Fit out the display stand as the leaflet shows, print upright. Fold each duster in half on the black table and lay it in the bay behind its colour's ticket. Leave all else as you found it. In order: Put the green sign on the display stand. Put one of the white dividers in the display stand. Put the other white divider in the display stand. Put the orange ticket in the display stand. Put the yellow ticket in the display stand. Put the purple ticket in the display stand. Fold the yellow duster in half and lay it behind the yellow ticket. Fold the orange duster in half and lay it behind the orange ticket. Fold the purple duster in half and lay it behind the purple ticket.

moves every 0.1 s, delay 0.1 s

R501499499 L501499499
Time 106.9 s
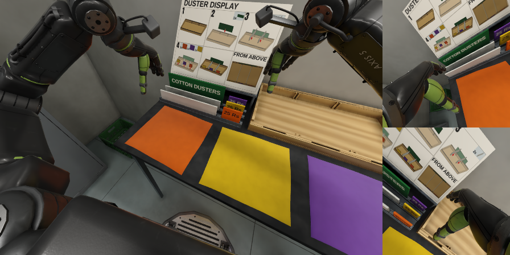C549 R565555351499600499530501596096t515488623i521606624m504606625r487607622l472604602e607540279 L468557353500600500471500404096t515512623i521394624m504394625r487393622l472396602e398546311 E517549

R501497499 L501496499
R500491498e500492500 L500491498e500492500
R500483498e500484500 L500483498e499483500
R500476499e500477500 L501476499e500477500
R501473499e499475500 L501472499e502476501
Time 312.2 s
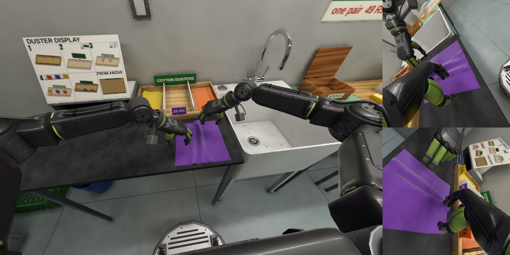C547 R524612367499598518401497512050t515514624i524579625m506579625r490540566l479539559e604555306 L488612332497600503404498471050t515486624i523421625m506421625r490460566l478461560e400555292 E492547

R473503513502497511500e483512510 L545503484498500507500
R470504507502498511500 L550504491497499510500
R474509503502499509500 L544509495497499508500
R479515500501499506500 L533514497498500505500
R486515499 L517515498
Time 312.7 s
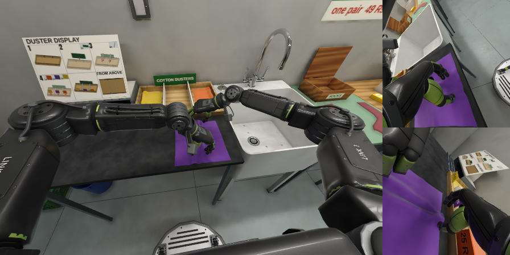C547 R509616372481596520403479508050t515514624i524579625m506579625r490540566l479539559e595563310 L511616326485599498406485470050t515486624i523421625m506421625r490460566l478461560e421552302 E492547

R492513498 L507513499
R497510498 L501511499
R499508498 L500508499
R500504499 L500504499
hold
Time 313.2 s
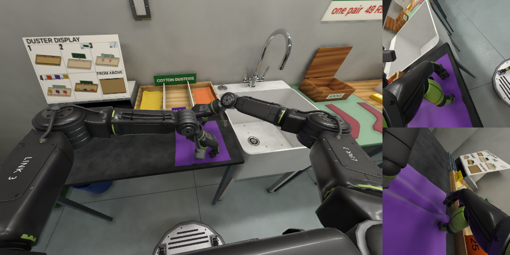C547 R507622372480596521403478508050t515514624i524579625m506579625r490540566l479539559e592568311 L515622326484599498406484471049t515486624i523422625m506421625r490460566l478461560e428556304 E492547

hold
L497502499
R498502499 L496502499500500501500
R495502499 L492502498i501498501
R492502499 L488502498
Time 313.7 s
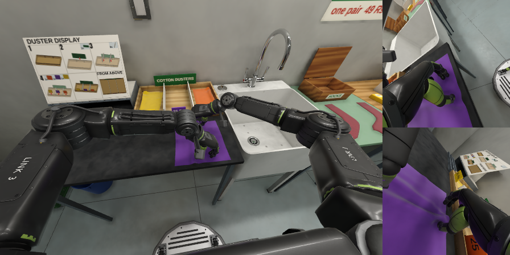C546 R506622373480596521403478508050t515514624i524579625m506579625r490540566l479539559e592568312 L514622326484599499406484471050t515486624i523421625m506421625r490460566l478461560e427556305 E492547

R490502498t501501501 L484502498
R489502498t501504501 L483503497i500504500
R488503497t501507501 L482503497i499507500e490496497
R489503497t502510500 L484503497i499509499
R493503497t503511500 L488503498i499511499
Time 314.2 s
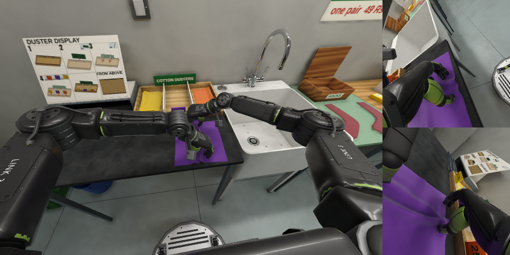C546 R502622373481596521403479508057t512507625i524579625m506579625r490540566l479539559e589568313 L508622326485599499406485470053t515486624i525414626m506421625r490460566l478461560e421556303 E492547

Rt504511500 Li499511499
Rt504510499 Li499509500
Rt505510499 L497502499i499508500
R497502497
hold
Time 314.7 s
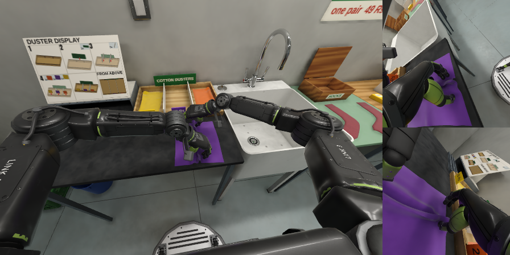C547 R501622372480596521403478508047t514517624i524579625m506579625r490540566l479539559e588568313 L507622325484599498406485470049t515486624i524422625m506421625r490460566l478461560e419555302 E492547

R497501498500500501500t504503500
R498501498 Li499504500
Rt501506500i500495500m500495500 L497501499500500501500t500495500i500502500m500505500
R498499497499500499500t500504500 L497499499500500500500i500501500
R498498498499500498500i500495500m500495500 L497498499501500498500t500495500i501500500m500505500
R499498499499501496500t500503500i500495500m500495500 L498499499502500496500t500496500i500499500m500505500
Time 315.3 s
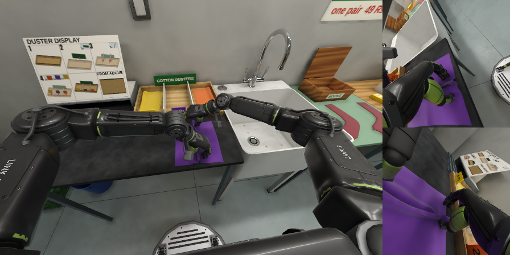C547 R501622372481596521403479508040t515521624i524575625m506576625r490540566l479539559e588568313 L506622325484599498406485470043t515482624i524423625m506424625r490460566l478461560e419555302 E492547

R501499499500502493500t500503500i500495500m500495500 L500499498502500494500t500496500i500499500m500505500
R501500498500501493500i500495500m500495500 L501500498502501493500t500496500m500505500
R501500499499501493500t500503500i500495500m500495500e493488505 L501501498502501493500t500496500m500505500
R502500500499502492500t500503500i500495500m500495500 L501501499502500493500t500496500m500505500
R502499500499502493500t500503500i500495500m500495500 L501500499502500494500t500496500m500505500
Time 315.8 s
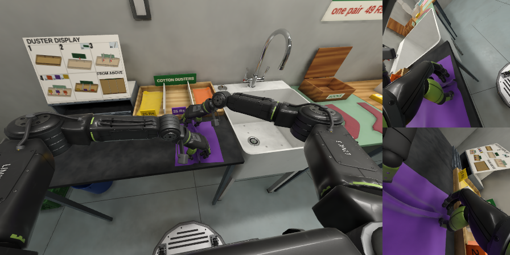C547 R502623372492598520401489510028t515524624i524568625m506568625r490540566l479539559e586563315 L507623325495600502404496471034t515477624i524422625m506432625r490460566l478461560e415558300 E492547

R502499499t500503500i500495500m500495500 L502500499501500496500t500496500m500505500
R503499499t500504500i500495500m500495500 L503499499t500496500m500505500
R503499499i500495500m500495500 L503499500t500496500m500505500
R503499499t500504500i500495500m500495500 L502499500t500496500m500505500
R503499499t500504500i500495500m500495500 L502499499m500505500
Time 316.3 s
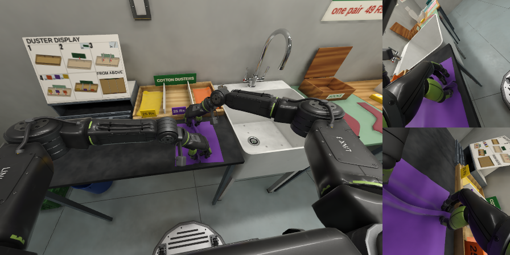C547 R504623372498598519401496512015t515529624i524560626m506560625r490540566l479539559e585560316 L509623325501600503404502471024t515471624i524422625m506440625r490460566l478461560e414561299 E492547

R502499499t500504500i500494500m500494500 L502499498t500497500m500505500
Rt500504500i500494500m500494500 Lt500496500m500505500
Rt499504500i500494499m500494499 L500499499m500505500
Rt499504500i500494499m500494500 Lt500496500m500505500
Rt500505500m500495500 Lt500496500m500505500
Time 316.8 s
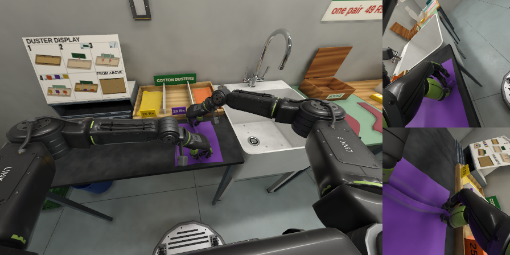C547 R505623372498598519401496512001t515535624i524551626m506551625r490540566l479539559e586560316 L510623325501600503404502471015t515465624i524422625m506448626r490460566l478461560e414561299 E492547

Rt500506500i499497499 Lt499496500m500505500
Rt500507499 Lt500495500
Rt500508498i499496499m499495498 Lt500494500
Rt501514495i498493497m499492495r500500498l500501498 Lt500492499
Rt502520493i496490496m498489494r500500497l501500497 Lt500491499
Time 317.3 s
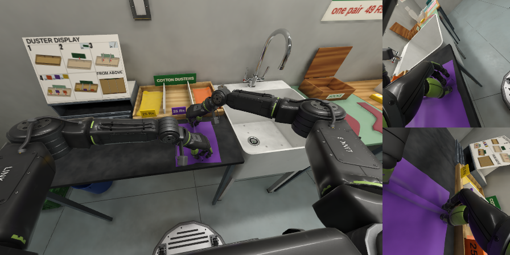C547 R505623372498598519401496512000t515536625i524549625m507549627r490540566l479539559e586560316 L510623325501600503404502471012t515463626i524422625m507451627r490460566l478461560e414561299 E492547

Rt502522492l501500497 Lt500490497i500503500m499506497r500500499
Rr500500497l501501497 Lt501484494i499507499m499510494r500500497l501500497
Rr500500497l501500498 L500500498t502478491i499509499m498513493
Rl500500498 Lr500500497
Ri498491496r499500497l500500498 Lt501480492r500500497l501500498
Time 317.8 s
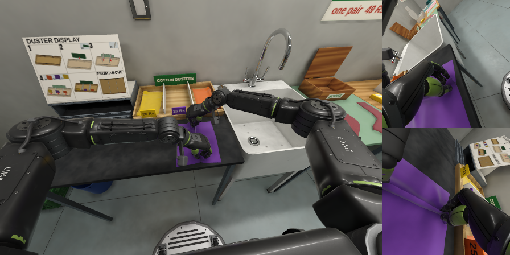C547 R505623372498598519401496512000t515536625i523547625m503546625r491540561l479540555e586560316 L510623325501600504404502471006t516460625i523429625m507449627r490460564l479461557e414561299 E492547

Rl500500498 Li500502500l501500498
Rr500501497l500501498 Lr500500497l500500498
Rr500501498 Lr500500497l500500498
Rl500501499 Lt500482493l500500498
Rr500501499l500501499 Li498503501r500499498l500499498
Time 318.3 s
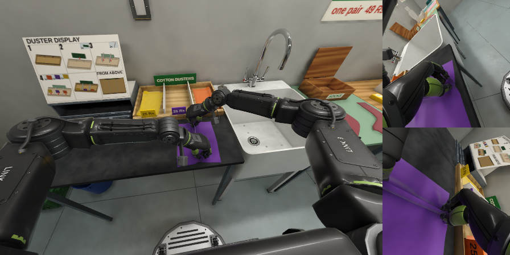C547 R505623372498598519401496512000t516537625i525547625m503546625r490541557l479540552e586560316 L510623325501600503404502471001t517457624i523432624m506449628r490460560l479461554e415561299 E492547

Li499503501
Rr500501499l500501499
Rr499501499 Li500503501
Li500503500
Li500504500
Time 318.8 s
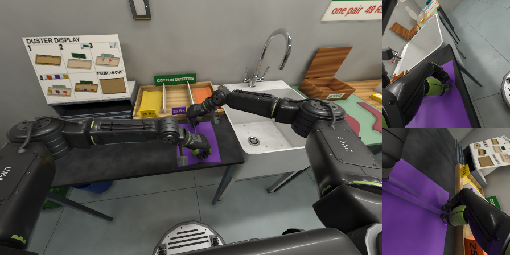C547 R505623372498598519401496512000t516537625i525547625m503546625r490542556l478542551e586560316 L510623325501600503404502471000t517456624i522435626m506449628r491459558l479460552e415561299 E492547

Rr500501500 Li500506499
hold
Li499506499
Li499506499
L499500499i499507498
Li500507498
Li500507498
R500498499 Li499507498
R501493499 L501494499i499507498
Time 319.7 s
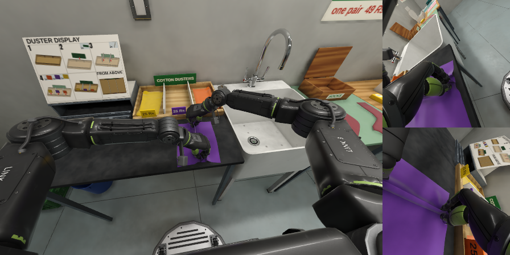C547 R505623372498598519401496512000t516537625i525547625m503546625r490543556l478542551e586560316 L510623325501600504404502471000t517457625i522441626m506449628r491459558l479460552e414561299 E492547

R502485499 L503486500
R503480500 L506480501i499507498
R504478500 L506478501
R503480499 L505480501
R502482499 L505482501i500507498
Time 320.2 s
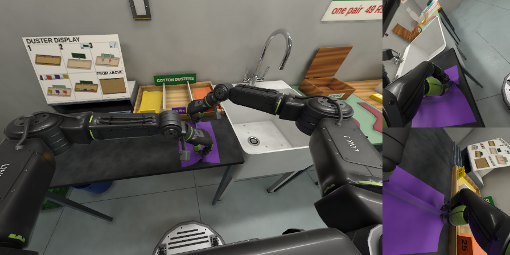C547 R506616372498598519401495512000t516537625i525547625m503546625r490543556l478542551e588557315 L512616326501600503404502471000t517457625i521442626m506449628r491459558l479460552e416557300 E492547

R501488499 L503488500e504492502
Le502494501
hold
L499499499
R500498499 L499498499
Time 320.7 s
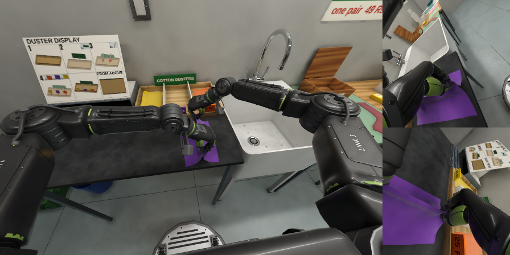C547 R507611372498598519401495512000t516537625i525547625m503546625r490543556l478542551e589555315 L513611327501600503404502471000t517457625i522442626m506449628r491459558l479460552e417554301 E492547

R502491499 L502491499
R506480499e503489499 L506481500e501497501
R512472500 L512472500
R517467501 L517468501
R524469501 L524469501e524477507
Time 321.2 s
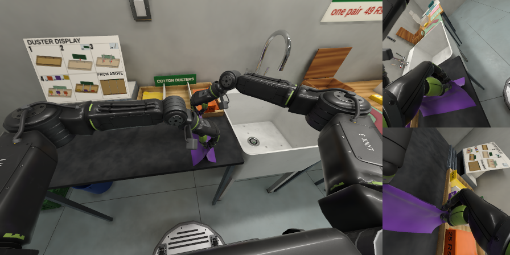C547 R511603373498598519401495512000t516537625i525547625m503546625r490543556l478542551e591552314 L517603327501600503404502471000t517457625i522442626m506449628r491459558l479460552e419553302 E492547

R528471502e513491493 L528472502
R519485501e508494495 L519485500
R504499501 L504499500
R489516498 L489515498
R479520497 L480520498
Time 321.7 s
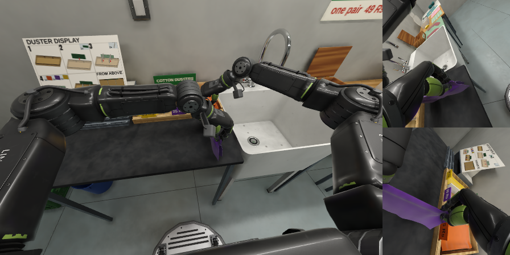C547 R519595374497598519401495512000t516537625i525547625m503546625r490543556l478542551e596548311 L525595328501600503404502471000t517457625i522442626m506449628r491459558l479460552e428544304 E492547

R475525495 L476525496
R474525496 L475525495
R474525495 L474525495
R474524495e482508508 L473525496
R474523495e481506508 L473524496
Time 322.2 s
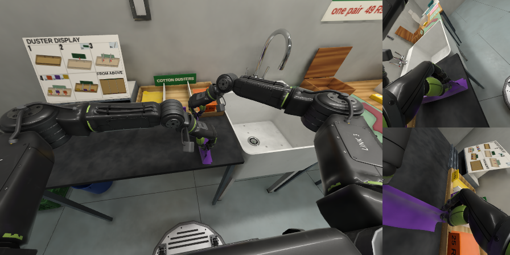C547 R506609372498598518401496512000t516537625i525547625m503546625r490543556l478542551e589554315 L513609327501600504404502471000t517457625i522442626m506449628r491459558l479460552e417552301 E492547

R474520496 L474521496
R475518496 L476518496
R476516496 L477516496
R479514496 L479514496e484503490
R482511496 L482512497e486502491
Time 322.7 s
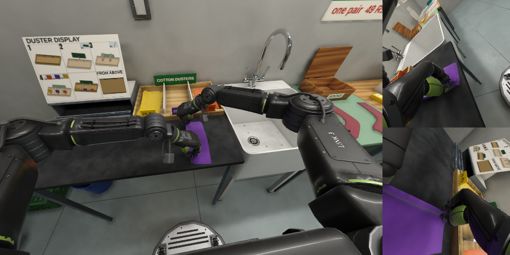C547 R493620371498598518401496512000t516537625i525547625m503546625r490543556l478542551e579558318 L499620325501600504404502471000t517457625i522442626m506449628r491459558l479460552e406559295 E492547

R489507498 L488507498
hold
hold
hold
hold
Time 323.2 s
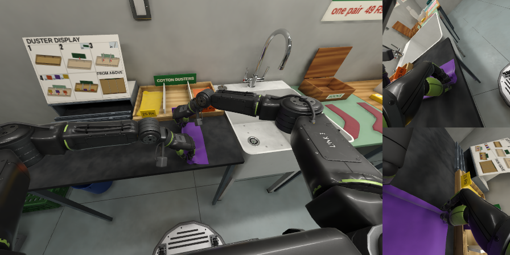C547 R489623370498598519401496512000t516537625i525547625m503546625r490543556l478542551e575560319 L495623324501600504404502471000t517457625i522442626m506449628r491459558l479460552e402559292 E492547

R503488499 L502489499
R506476499 L506477499
R508465500 L509466500
R510460500 L510460500
R511453500e509477498 L511454500e504489504
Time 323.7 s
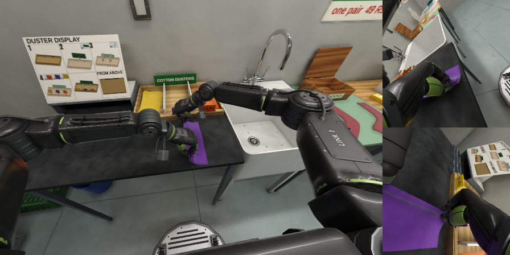C547 R492612371498598519401495512000t516537625i525547625m503546625r490543556l478542551e578556319 L498612325501600504404502471000t517457625i522442626m506449628r491459558l479460552e403555293 E492547

R511451500e508475497 L512451500e509472505
R510448500e506476497 L511449500500500501500
R510448500e504479497 L510448501
R510450500e502479497 L510450500
R510454500e501481497 L509453500
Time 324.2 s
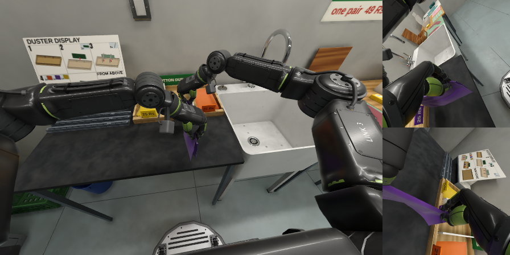C547 R498586371498598519401495512000t516537625i525547625m503546625r490543556l478542551e583543317 L504586326500600504404502471000t517457625i522442626m506449628r491459558l479460552e408541296 E492547

R507462500e499485498 L507462500
R504473500e497488499 L505474499
R502487499e498495500 L502487499
R500495499
hold
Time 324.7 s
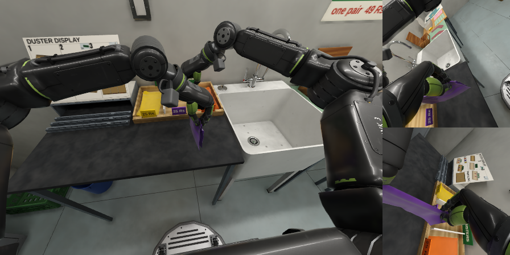C547 R501571372498598519401495512000t516537625i525547625m503546625r490543556l478542551e583536316 L507571326501600504404502471000t517457625i522442626m506449628r491459558l479460552e412532296 E492547

hold
L500499499
hold
hold
hold
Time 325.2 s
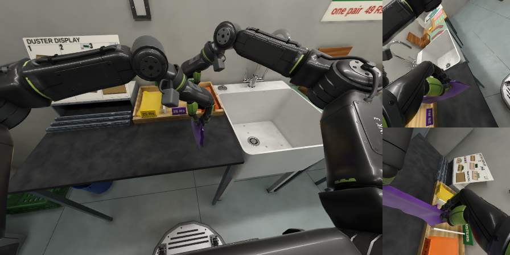C547 R501571372498598519401495512000t516537625i525547625m503546625r490543556l478542551e583536316 L507571326501600504404502471000t517457625i522442626m506449628r491459558l479460552e412532296 E492547

hold
hold
hold
hold
B503500501
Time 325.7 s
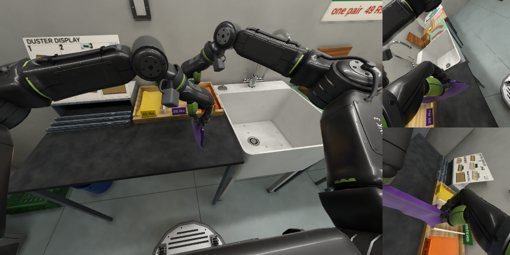C547 R501571372498598519401495512000t516537625i525547625m503546625r490543556l478542551e583536316 L507571326501600504404502471000t517457625i522442626m506449628r491459558l479460552e412532296 E492547

B510500505
B520499509
B529499513
B538499517
B545499520
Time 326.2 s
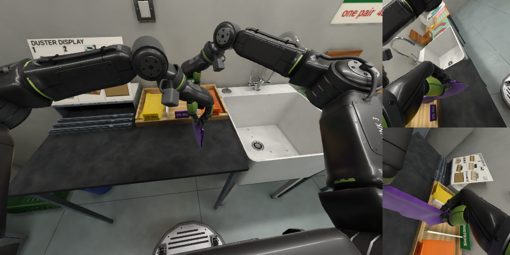C546 R500571372498598519401495512000t516537625i525547625m503546625r490543556l478542551e583536315 L507571327500600504404502471000t517457625i522442626m506449628r491459558l479460552e413532296 E492547

B549499522
B551499523
B551500523
B549500522
B545499521
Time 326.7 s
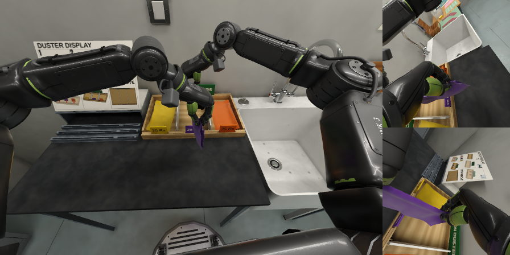C547 R501571372498598519401495512000t516537625i525547625m503546625r490543556l478542551e584536312 L507572326500600503404501471000t517457625i522442626m506449628r491459558l479460552e413532294 E492547

B539499518
B531499514
B522499510
B513500506
hold
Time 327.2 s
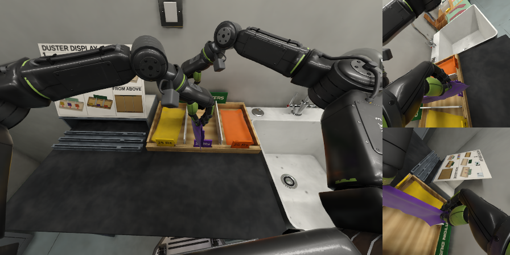C547 R501571371498598518401496512000t516538625i525547625m503546625r490543556l478542551e584536313 L507572325501600503404502471000t517457625i522442626m506449628r491459558l479460552e413532294 E492547

hold
L499499498
hold
hold
hold
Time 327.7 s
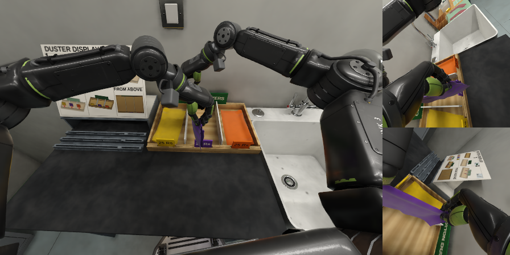C546 R501571372498598519401495512000t516538625i525547625m503546625r490543556l478542551e583536316 L507571326501600504404502471000t517457625i522442626m506449628r491459558l479460552e412532297 E492547

hold
hold
hold
hold
hold
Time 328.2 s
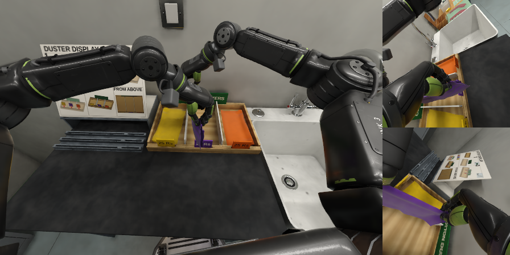C547 R501571372498598519401495512000t516538625i525547625m503546625r490543556l478542551e583536316 L507571326501600504404502471000t517457625i522442626m506449628r491459558l479460552e412532296 E492547

hold
hold
hold
R508499505500501500500 L506499506500501500500
R518499513500503500500 L513499514500503500500
R528500521500505500500 L519499520500505500500
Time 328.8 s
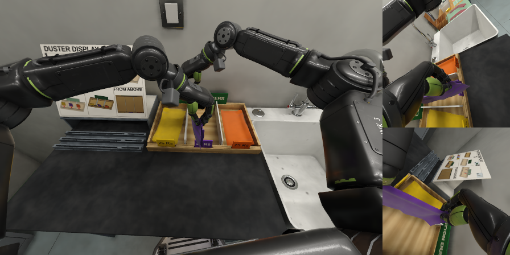C547 R502571373498598519401495512000t516538625i525547625m503546625r490543556l478542551e584536316 L508571327501600504404502471000t517457625i522442626m506449628r491459558l479460552e414532297 E492547

R532500525500505500500 L522499524500505500500
R534500526500506500500 L523499526501505500500
R533500525501506499500e501501500 L523499525501506500500
R531500523501505499500e500500499 L522499524501505499500
R528501521500505500500 L520501521501504499500
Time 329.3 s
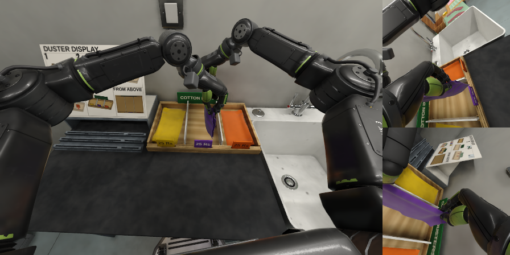C547 R519572386500598519403496522000t516537625i525547625m503546625r490543556l478542551e586538315 L519571340501600503402501481000t517457625i522442626m506449628r491459558l479460552e429536303 E492547

R522508515 L516507515501503500500
R514514508501502499500 L512513508
R511517503501501499500 L509517504
R510517500 L509518501e510507502
R510515499 L510517499
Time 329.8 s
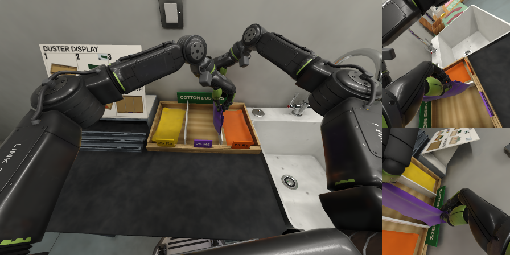C547 R530578394501598519404496527000t516537625i525547625m503546625r490543556l478542551e587541315 L528577348501600504401501486000t517457625i522442626m506449628r491459558l479460552e441540305 E492547

R510515498 L511514498
R507514499 L507514498
R503515499 L502515498
R497516499 L497515499500501499500
R494516498 L494515499
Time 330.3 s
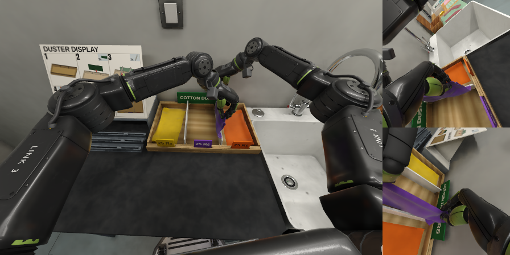C547 R534587394501598519404496527000t516537625i525547625m503546625r490543556l478542551e590546314 L532586348501600504401501485000t517457625i522442626m506449628r491459558l479460552e444544306 E492547

R491516498 L491516499
R488517499e493506503 L488517499
R485518499e491507505 L485519499
R482518499e489508505 L482519499
R479520499e487509505 L480520499
